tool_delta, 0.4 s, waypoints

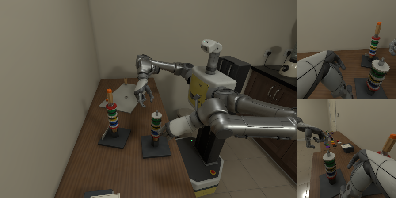R 7 473 723, 41 87 -29, -58 -1 -82, 36, tips 13 15 126, 16 87 128, 7 47 79, -11 43 70. L 98 479 499, -19 87 46, 92 0 38, 32, tips 14 -17 123, 16 -84 124, 7 -47 80, -11 -43 71. Base. Camera 710, 1 52 85, 100 -2 0

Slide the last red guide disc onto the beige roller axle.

R398387492501500501500t500500500i500500500m500500501r500500500 L500500500500500500499t500501500i500500499m500500500r500500500 B500500500
